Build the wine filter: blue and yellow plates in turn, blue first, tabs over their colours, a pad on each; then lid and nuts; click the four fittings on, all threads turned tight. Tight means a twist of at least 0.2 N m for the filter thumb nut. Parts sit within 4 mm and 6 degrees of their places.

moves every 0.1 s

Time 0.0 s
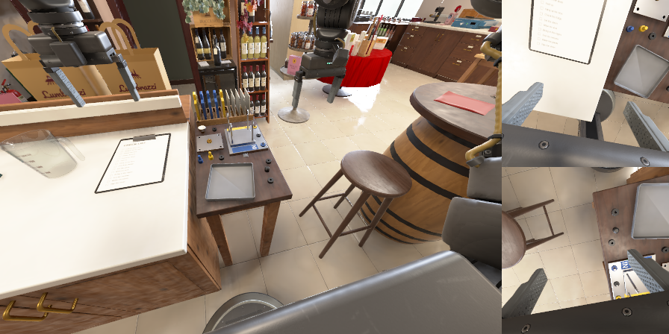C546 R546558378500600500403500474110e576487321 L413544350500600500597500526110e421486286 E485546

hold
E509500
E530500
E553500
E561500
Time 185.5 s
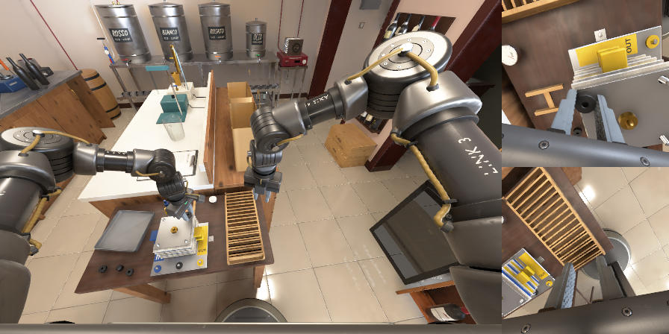C546 R508625335500600500597500475030e560523327 L433662337500600500457500410025e386558318 E500546

L499501501500567500500
L499501501500567500500e502498501
L499501501500566500500
L499501502500566500500e499503499
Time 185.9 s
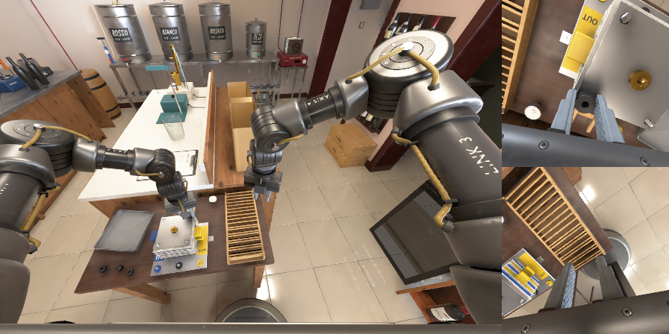C546 R508625335500600500597500474030e560523327 L433662337500600500403500477025e388555319 E500546

L499501502500566500500
L499501502501567500500
L499501502501566500500e500500500
L500501502501567500500
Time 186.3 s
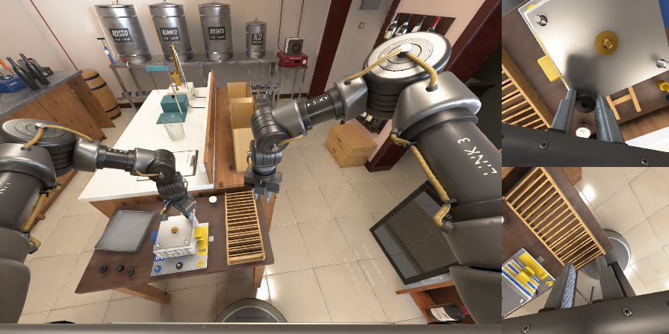C546 R508625335500600500597500475030e560523327 L433662337500600500421500561025e388555319 E500546

L500501502501567500500e499504499
L500501501501567500500
L500501501501566500500e499504499
L500501501501566500500e499504499
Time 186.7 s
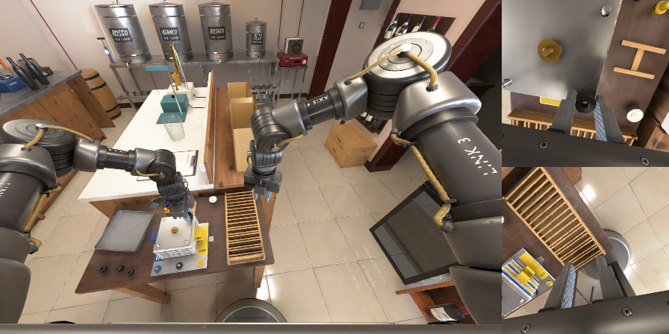C546 R508625335500600500597500475030e560523327 L433662337500600500500500600025e388556319 E500546

L500501501500565500500
L500501501500562500511
L500501501500542500500
L500501501500517500500
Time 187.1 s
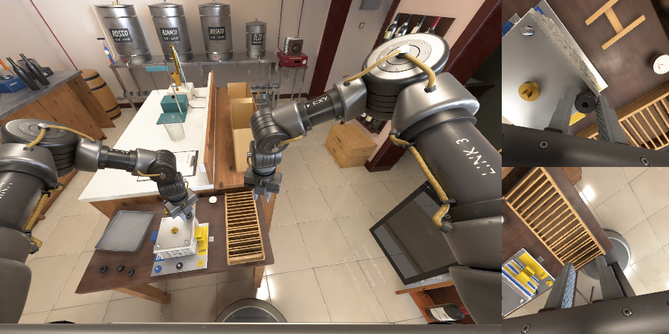C546 R508626335500600500597500475030e560524327 L433663337500600500570501571036e389555319 E500546

L500501500500480500500
L500500499501453500500
L500500499501437500500
L500499500500433500500e494510496
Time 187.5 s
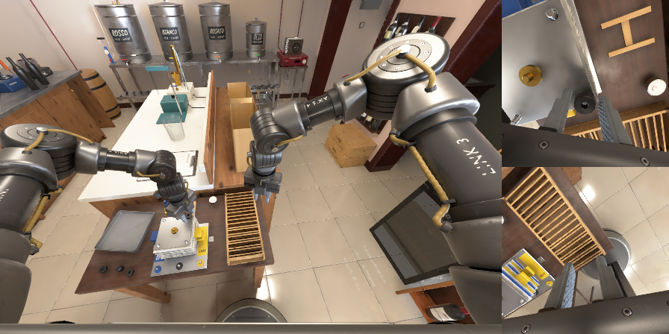C546 R508626335500600500597500475030e560524327 L433663337500600500530500595036e387558318 E500546

L500500500500433500500
L501500500500434500500
L501500500500433500500e496509497
L500500500500433500500
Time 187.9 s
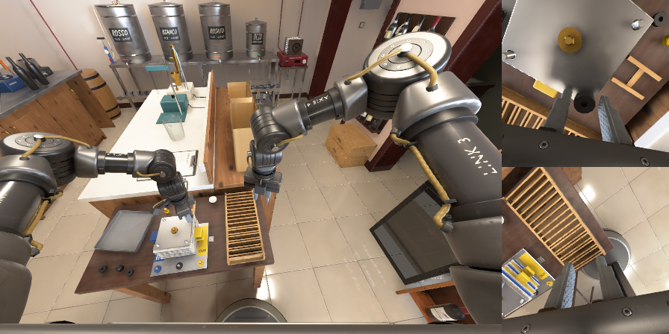C546 R508625335500600500597500475030e560523327 L433663337500600500444500583036e385561316 E500546

L500500500500433500500
L500500499500434500500
L500500500500434500500e497507497
L500500500500433500500
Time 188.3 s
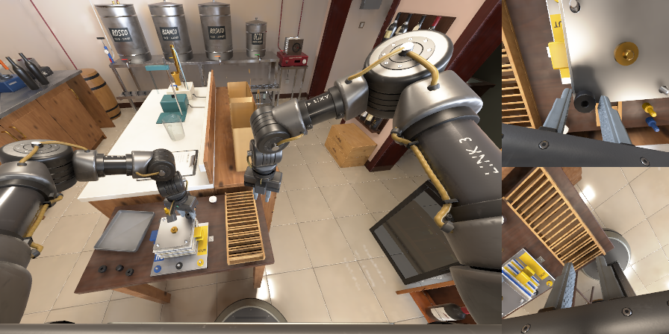C546 R508625335500600500597500475030e560523327 L433662337500600500400501507036e384565315 E500546

L500500500500433501500
L500500499500433501500
L500500500500433500500
L500500500500433500500e499502499
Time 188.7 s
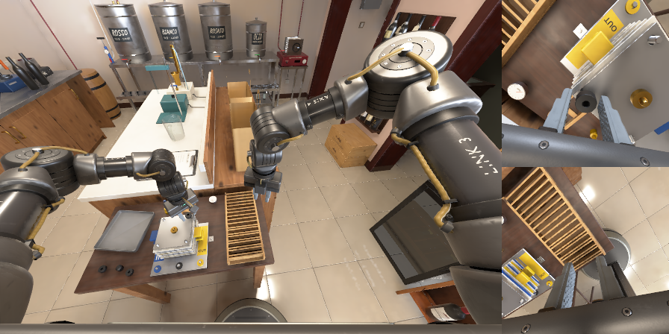C546 R508625335500600500597500475030e560523327 L433662337500600500433500426036e383569314 E500546

L500500500500434500500e501497501
L500499500500434500500
L500500499500434500500e501502500
L500500499500434500500e501499501
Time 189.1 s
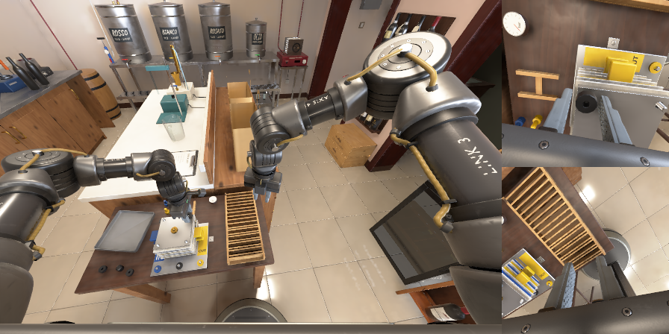C546 R508625335500600500597500475030e560523327 L432663337500600500516500401036e383569313 E500546

L501499501500433500500
L500500500500432500500e500501500
L499501499500433500500e501498501
L500500500500437500464
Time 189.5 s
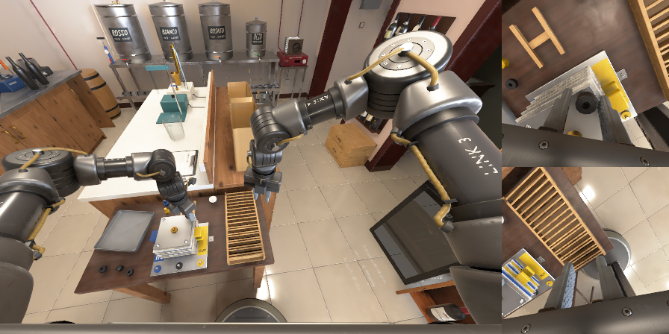C546 R508625335500600500597500475030e560523327 L433663337500600500588500452036e383568314 E500546

L500499500500458500500
L500500500500484500500
L499500500500520500500
L499500500500547500500e502491503
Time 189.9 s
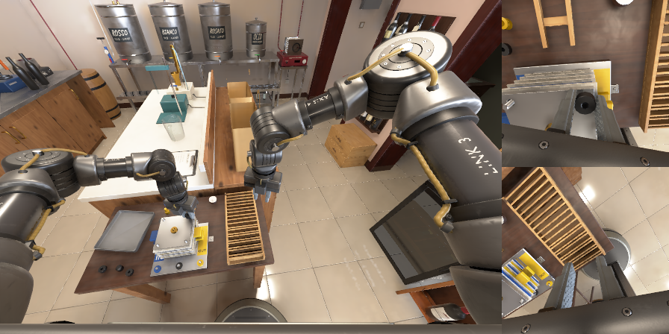C546 R508625335500600500597500475030e560523327 L433662337500600500597500477026e383569314 E500546

L499500500500563500500
L499500500500567500500
L499500500500568500500
L499500500500567500500e503489504
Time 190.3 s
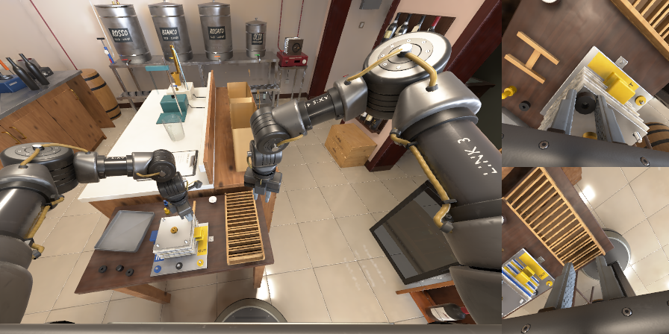C546 R508625335500600500597500475030e560523327 L433663337500600500547500412026e383566315 E500546

L498500500500568500500
L498500501500568500500
L498500501500568500500e504487504
L498500501500568500500
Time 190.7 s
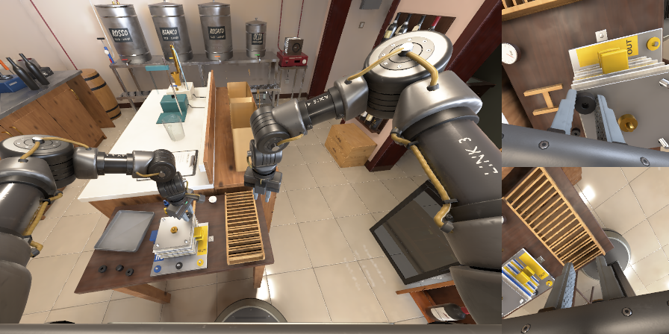C546 R508625335500600500597500475030e560523327 L433663337500600500459500409026e385561316 E500546

L498500501500568500500
L498500502500567500500
L499500502500567500500e507489505
L499500502501567500500
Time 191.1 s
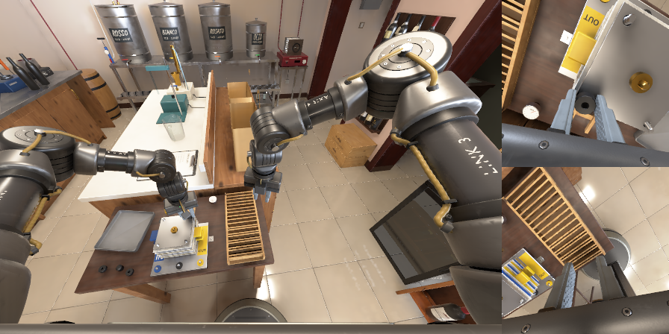C546 R508625335500600500597500475030e560523327 L433662337500600499403500475026e387557318 E500546

L499500502501568500500e503495502
L499500502501568500500
Re500500501 L500500502501567500500e500500500
L500500502501567500500e499502499
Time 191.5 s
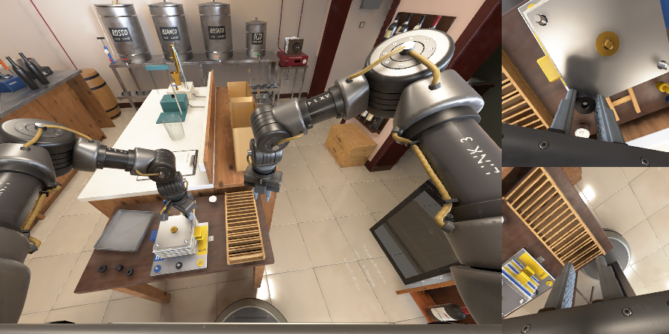C546 R508624335500600500597500475030e560523327 L433662337500600500421500561026e388555319 E500546

L500500502500567499500
L500500502500568499500e500500500
L500500501500568499500
L501500501500567499500e497502498
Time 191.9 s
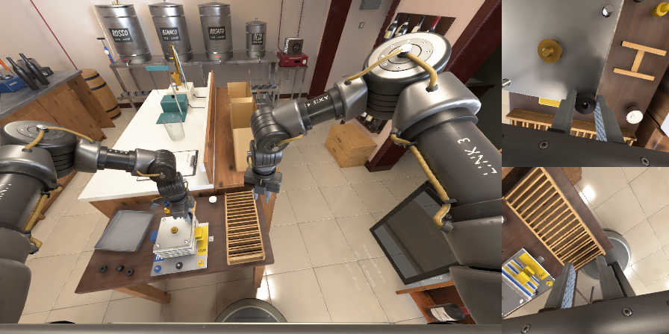C546 R508625335500600500597500475030e560523327 L432663337500600500498500600026e388556319 E500546

L501500501500567500500
L501500501500563500510
L500500500500543500500
L500500500500521500500
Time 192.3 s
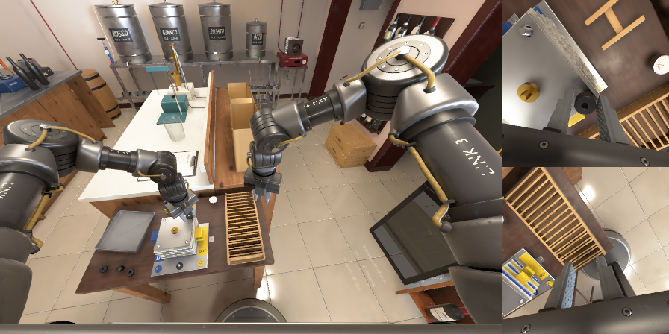C546 R508626335500600500597500475030e560524327 L433664337500600500570500571036e389556319 E500546

hold
hold
hold
hold
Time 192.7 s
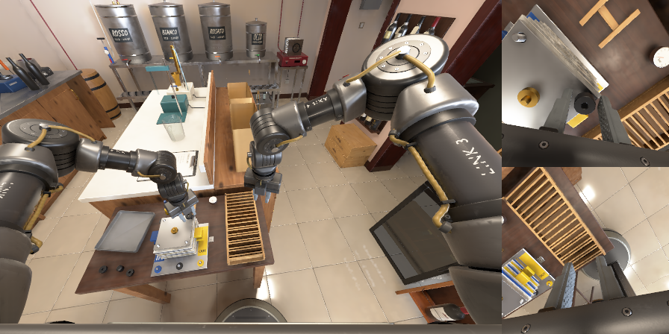C546 R508626335500600500597500475030e560524327 L433664337500600500574500568036e389555319 E500546

hold
L501500500500475500500
L501500500500450500500
L500500500500434500500
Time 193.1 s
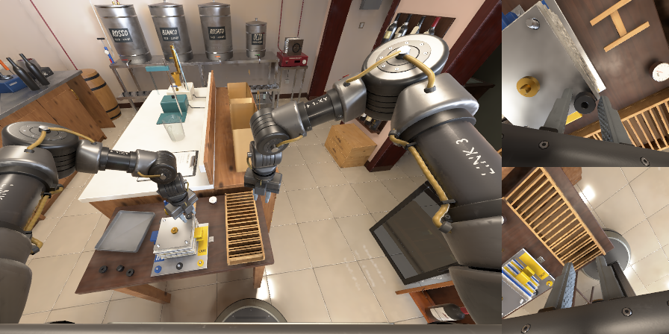C546 R508626335500600500597500475030e560524327 L433664337500600500550500587036e388557318 E500546

L499500500500434500500
L499500500500434500500
L500500500500434500500
L501500500500433500500
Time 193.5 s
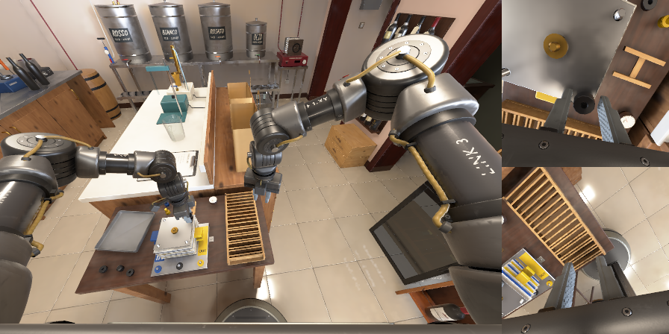C546 R508626335500600500597500475030e560524327 L433664337500600500463500593036e386562316 E500546

L501500500500434500500e496509497
L500499500501433500500
L500500500500434500500
L500499500500434500500
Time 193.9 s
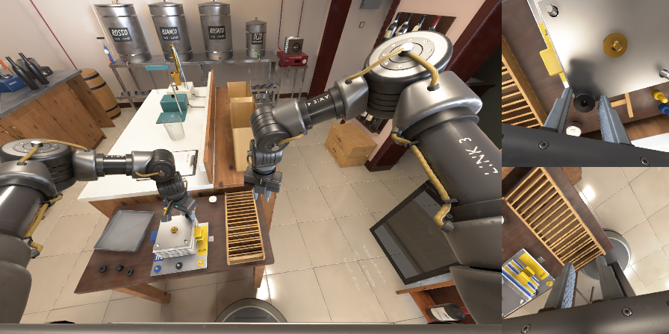C546 R508625335500600500597500475030e560523327 L433662337500600500404500529036e384565315 E500546

L501500500500434500500e499507498
L500500500500434501500
L500500500500433500500
L500500500500434500500
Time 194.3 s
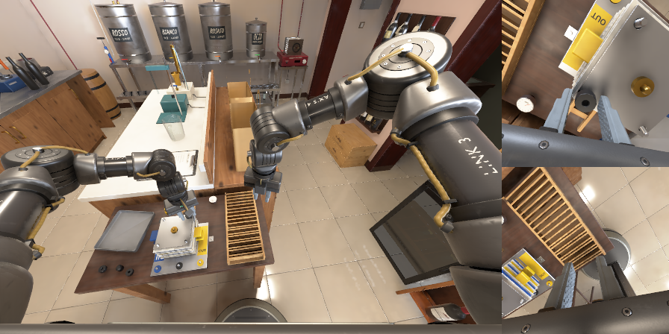C546 R508625335500600500597500475030e560523327 L433663337500600500418500443036e383568314 E500546

L500500499500433500500e500500500
L500500500500433500500
L501500500500433500500e501498501
L500500499499434500500e501498501
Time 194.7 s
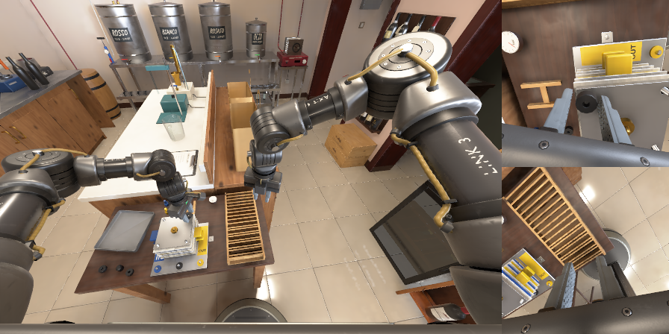C546 R508625335500600500597500475030e560523327 L433663337500600500493500400036e383569313 E500546

L500499500500433500500
L500500500500433500500e499502499
L500500499500433500500e501498501
L500500500500434500500
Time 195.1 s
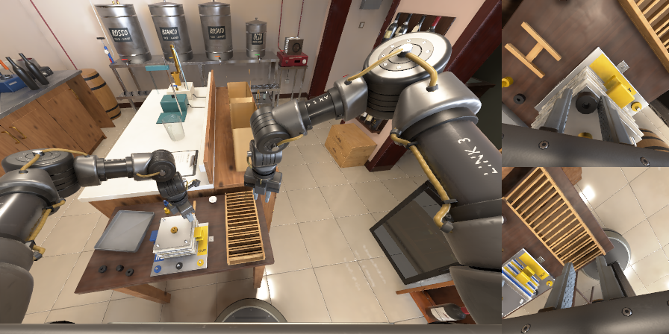C546 R508625335500600500597500475030e560523327 L433663337500600500574500433036e383569314 E500546

L500499500500438500464e499502499
L500500500500457500500
L500500500500483500500
L499500500500519500500
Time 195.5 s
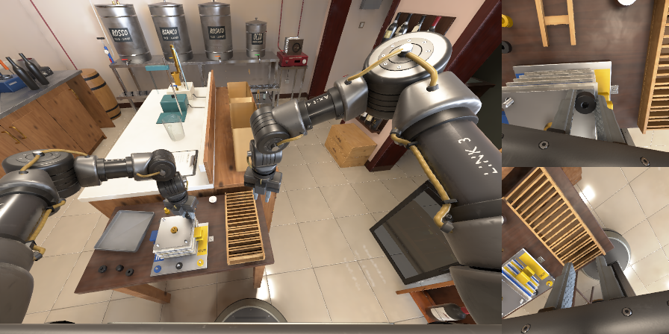C546 R508625335500600500597500475030e560523327 L433663337500600500599500486025e383570313 E500546

L499500500500548500500
L499500500500564500500e503490504
L499500500500568500500
L499500500500568500500
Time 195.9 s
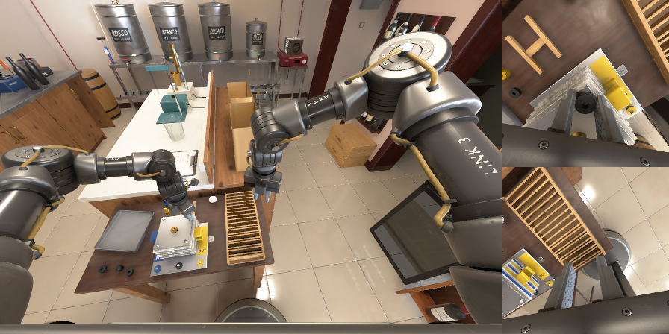C546 R508625335500600500597500475030e560523327 L433663337500600500565500424025e383567315 E500546

L499500501500568500500
L499500501500567500500e503488504
L499500501500568500500
L499500501500569500500
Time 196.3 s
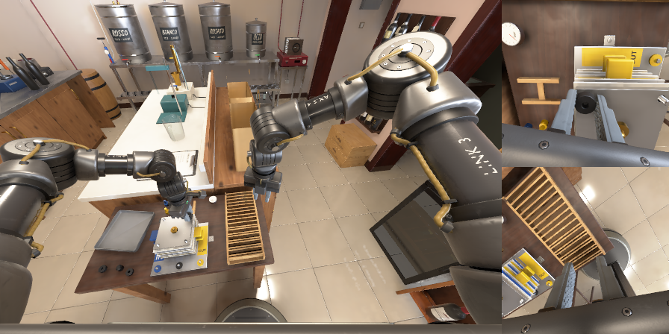C546 R508625335500600500597500475030e560523327 L433663337500600500482500402025e385563316 E500546

L499500501500569500500
L499500501500568500500e504487504
L499500501500568500500
L499500501500567500500
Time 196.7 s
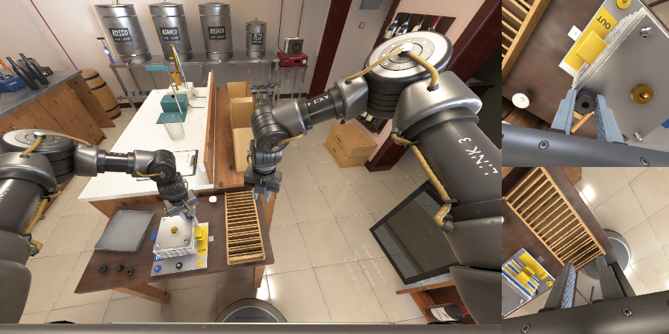C546 R508625335500600500597500475030e560523327 L433663337500600500411500454025e386559318 E500546

L499500501500568500500
L499500502500568500500
L499500502500568500500
L499500502500568500500e503495502
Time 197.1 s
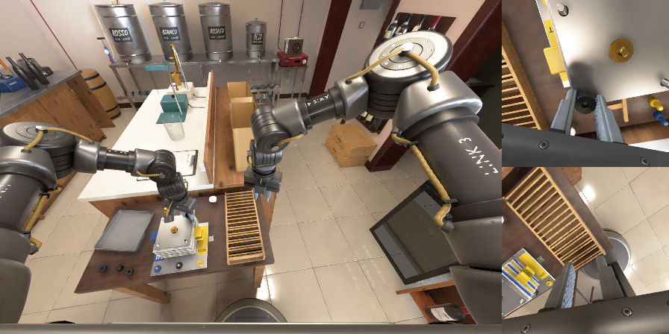C546 R508625335500600500597500475030e560523327 L433663337500600500408500540025e388556319 E500546

Re501501500 L500500502500568500500e500500500
L500500501500568500500
L500500501500568500500e499500499
L500500501500568500500e499503499
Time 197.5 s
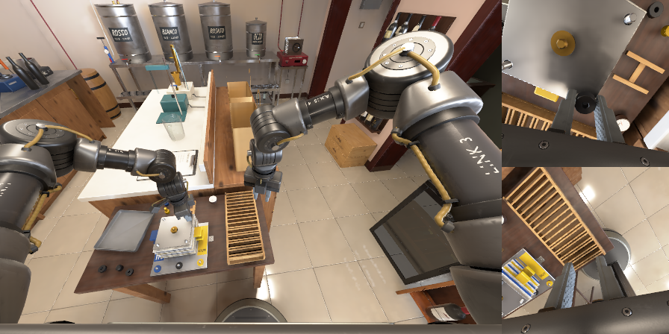C546 R508625335500600500597500475030e560523327 L433663337500600500475500597025e388556319 E500546

L500500501500568500500
L500500501500567500500
L500500501500563500511
L500500501500543500500
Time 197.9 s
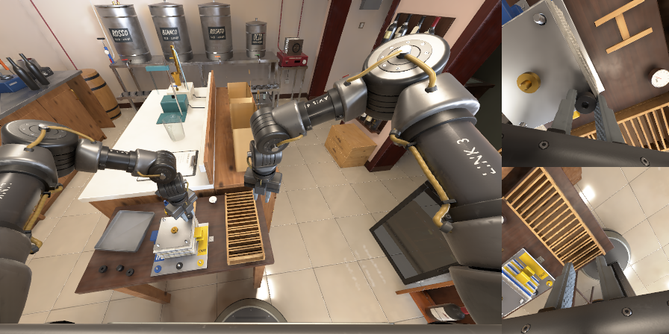C546 R508625335500600500597500475030e560524327 L433663337500600500560500580025e389555319 E500546

L500500501500516500500
L500500500500481500500
L500500499500453500500e497507498
L500500499500436500500
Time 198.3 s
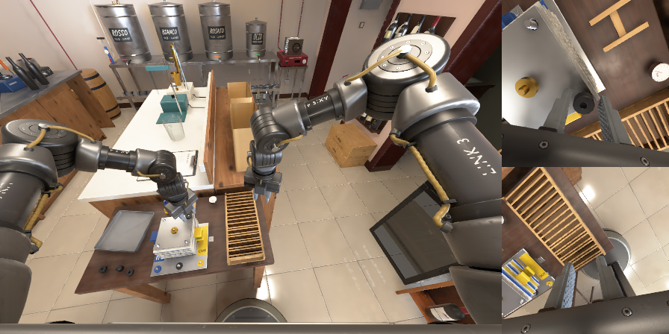C546 R508625335500600500597500475030e560524327 L433664337500600500550500587036e389556319 E500546

L500500499500433500500
L500500500500433500500
L500500500500433500500e494509496
L500500500500434500500
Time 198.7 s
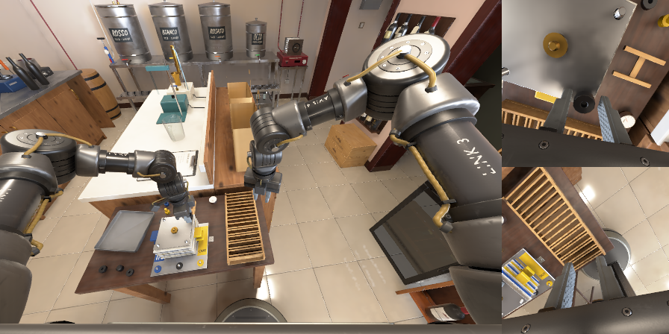C546 R508625335500600500597500475030e560524327 L433663337500600500463500593036e386560317 E500546

L500500499500433500500
L501500500500433500500
L500500500500434500500e497508497
L500500500500434500500
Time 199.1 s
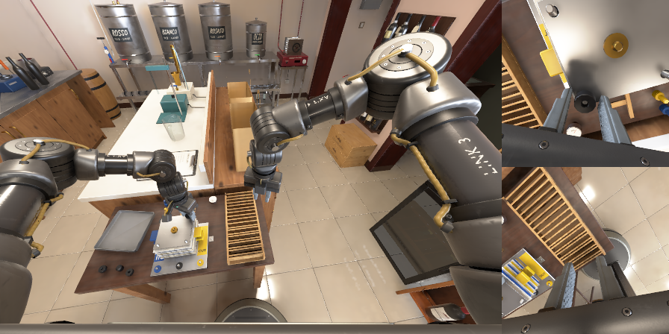C546 R508625335500600500597500475030e560523327 L433663337500600500404500529036e385564316 E500546

L500500500500433500500
L500500500500434500500
L500500500500433501500
L500500500500433501500e499507498
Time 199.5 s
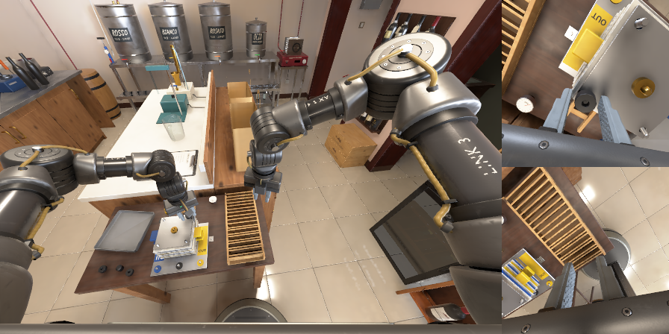C546 R508625335500600500597500475030e560523327 L433663337500600500418500443036e383568314 E500546

L501500499500434500500
L501499500500434500500e499502499
L500500499500433500500e499498500
L500500501500434500500
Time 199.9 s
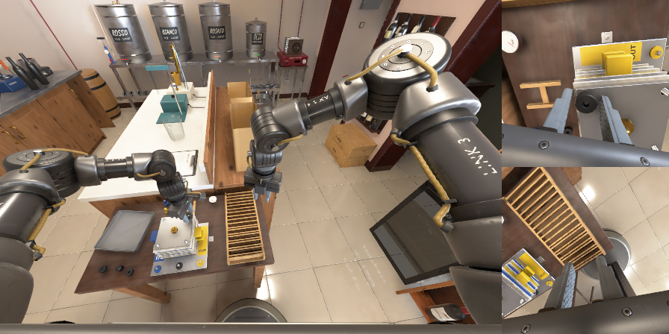C546 R508625335500600500597500475030e560523327 L433663337500600500494500400036e383569314 E500546

L500500500500434500500e500500500
L500500500500433500500e500500500
L500499500500434500500
L500500499500433500500e500500500
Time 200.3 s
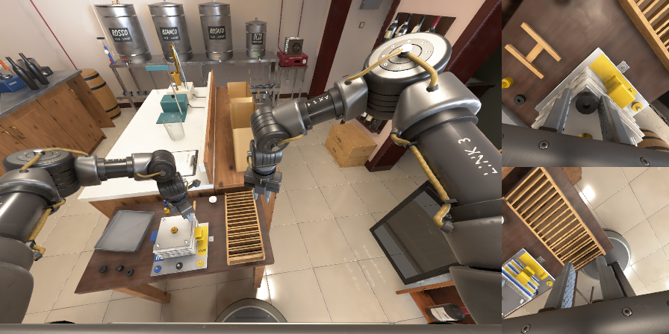C546 R508625335500600500597500475030e560523327 L433663337500600500574500432036e383569314 E500546

L500500500500436500464e500496501
L500500500500457500500
L500499500500480500500
L499499500500495500500
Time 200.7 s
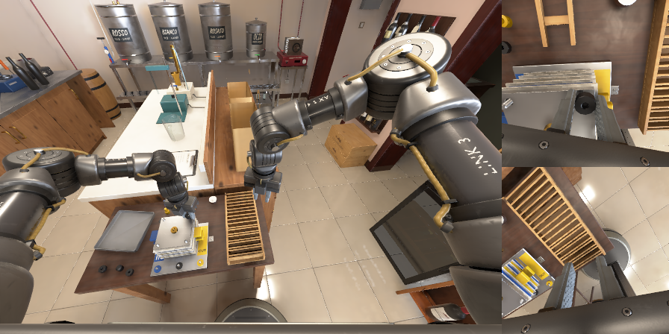C546 R508625335500600500597500475030e560523327 L433663337500600500599500487026e383569314 E500546

hold
hold
hold
hold
L499500500500525500500
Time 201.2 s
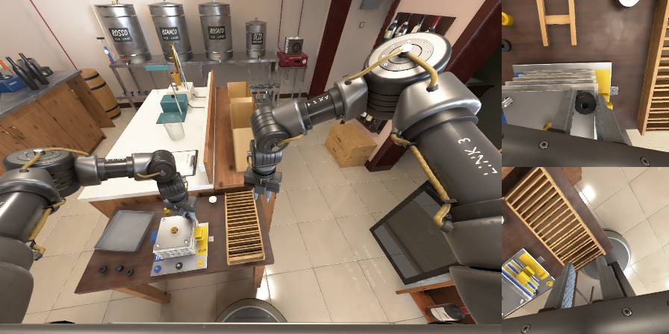C546 R508625335500600500597500475030e560523327 L433663337500600500599500487026e383569314 E500546

L499500500500550500500
L499500500500565500500e503489504
L499500500500567500500
L499500500500568500500
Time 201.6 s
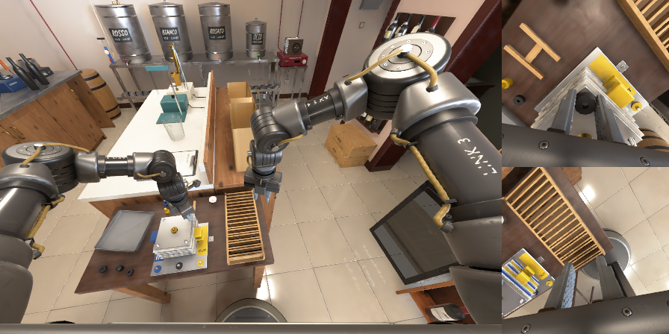C546 R508625335500600500597500475030e560523327 L433663337500600500556500417026e384566315 E500546

L499500500500568500500
L499500500500568500500e503487504
L498500501500568500500
L498500501500568500500
